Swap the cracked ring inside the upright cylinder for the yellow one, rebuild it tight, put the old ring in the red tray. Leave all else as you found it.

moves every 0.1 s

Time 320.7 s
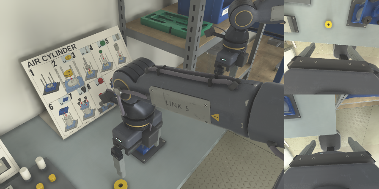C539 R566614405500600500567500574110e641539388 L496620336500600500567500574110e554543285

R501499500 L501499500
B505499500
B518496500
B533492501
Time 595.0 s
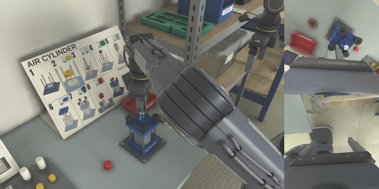C539 R602614434500600500567500575110e672541403 L498632393500600500461500408023e519560319

L501500499500536500500
L501500499500514500500
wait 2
L501500499500500500515
L501500499500500500507
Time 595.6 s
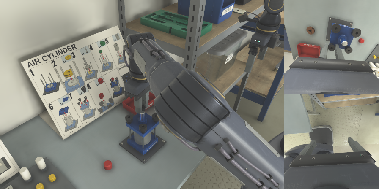C539 R602614434500600500567500575110e672541403 L498632393500600500441500419023e518561318

hold
hold
hold
hold
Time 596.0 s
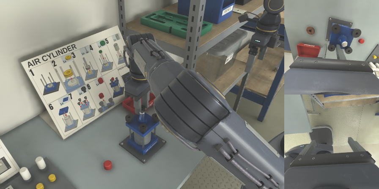C539 R602614434500600500567500575110e672541403 L498632393500600500442500419030e518561318

L501499500500496500500
L501499500500475500500
L501499499500452500500
L500499499500440500500
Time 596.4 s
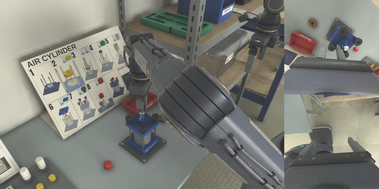C539 R602614434500600500567500575110e672541403 L498632393500600500484500401030e520560319

L500499499500438500500
L500499500501439500500
L501499499500438500500
L501499499500438500500
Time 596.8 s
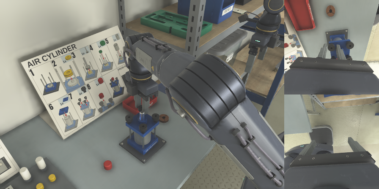C539 R602614434500600500567500575110e672541403 L498632393500600500568500426030e524556321

L501499499500439500500e507495505
L501499499500439500500
L500500499500439500500
L500499500500440500500
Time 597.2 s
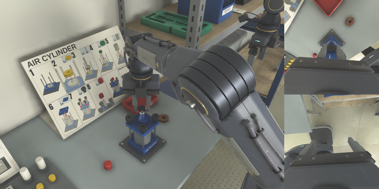C539 R602614434500600500567500575110e672541403 L498632393500600500600500507030e528554323

L501499500500440500500
L501499499500439500500
L501499499500438500500
L500499499500439500500
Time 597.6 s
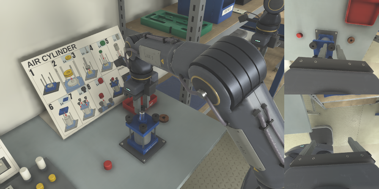C539 R602614434500600500567500575110e672541403 L498632393500600500558500582030e532551326

L500499499500439500500
L500500499500438500500
L501499499501438500500
L501499499501439500500
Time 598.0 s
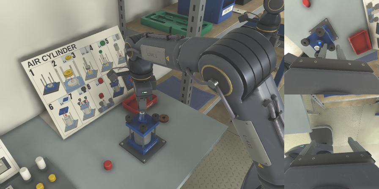C539 R602614434500600500567500575110e672541403 L498632393500600500472500596030e537549329

L501499499500439500500e507497506
L501500500500438500500
L500500500500438500500
L500499499500438500500
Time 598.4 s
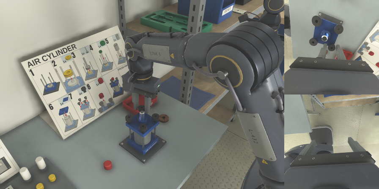C539 R602614434500600500567500575110e672541403 L498632393500600500407500538030e540548332

L500499499500443500470
L501499499500464500500
L501500499500487500500
hold
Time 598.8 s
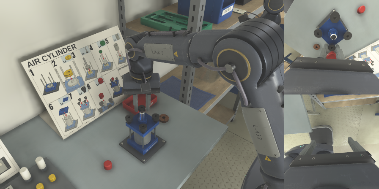C539 R602614434500600500567500575110e672541403 L498632393500600500400500495024e543547335

hold
L501499499500500500500
L501499499500504500500
L501499499500525500500
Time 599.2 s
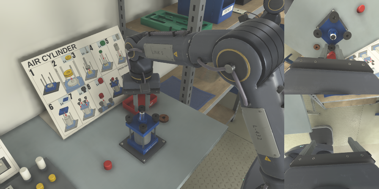C539 R602614434500600500567500575110e672541403 L498632393500600500400500501024e543547335

L501500499500548500500
L501500499500558500500
L501500499500561500500
L501500499500561500500
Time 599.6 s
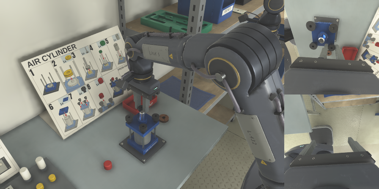C539 R602614434500600500567500575110e672541403 L498632393500600500434500575024e540548331

L500500499500562500500
L500500499500561500500
L500500499500562500500
L500500499500562500500
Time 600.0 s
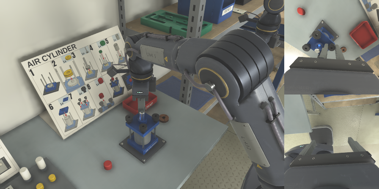C539 R602614434500600500567500575110e672541403 L498632393500600500519500598024e535550328

L500500499500562500500
L501500499500560500500
L501500499500561500500e488507492
L501500499500562500500
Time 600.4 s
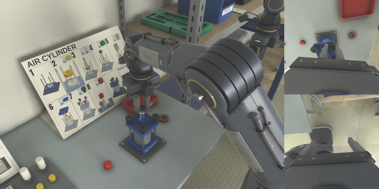C539 R602614434500600500567500575110e672541403 L498632393500600500588500548024e531552325

L501500499500561500500
L501500500500562500500
L501500500500561500500
L501500500500561500500
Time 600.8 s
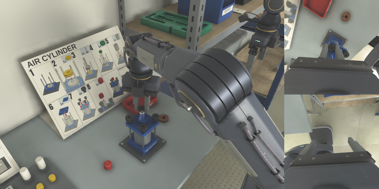C539 R602614434500600500567500575110e672541403 L498632393500600500592500461024e527554323

L501500499500562500500
L501500499500561500500
L501500499500562500500
L501500499500562500500
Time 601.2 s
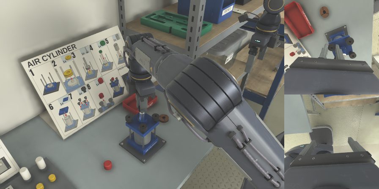C539 R602614434500600500567500575110e672541403 L498632393500600500526500403024e523557321

L501500499500562500500e487510494
L501500499500561500500
L501500499500558500500
L501500499500536500500
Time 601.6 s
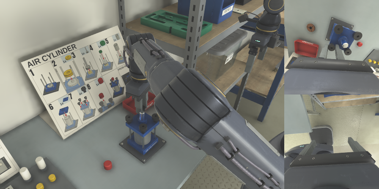C539 R602614434500600500567500575110e672541403 L498632393500600500446500416024e518561318

L501500499500514500500
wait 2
L501500499500499500515
L501500499500499500506
hold
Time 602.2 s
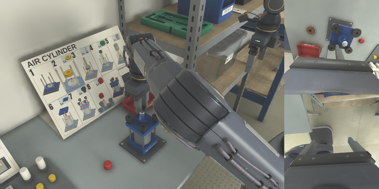C539 R602614434500600500567500575110e672541403 L498632393500600500442500419024e518561318

hold
hold
hold
L500499500500496500500
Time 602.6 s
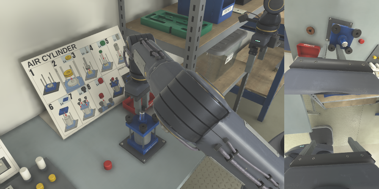C539 R602614434500600500567500575110e672541403 L498632393500600500442500418030e518561318

L501499500500475500500
L501499499500453500500
L501499499500442500500
L501499499500440500500
